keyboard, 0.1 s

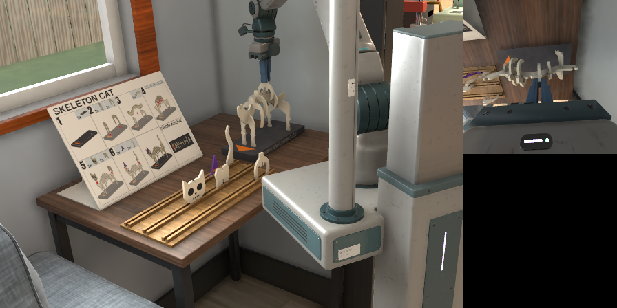R 79 453 1679, -1 100 1, 61 0 79, 5. Base. Camera 1430, -3 39 92, 100 7 0

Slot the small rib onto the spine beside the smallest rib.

> a1 f3 x4
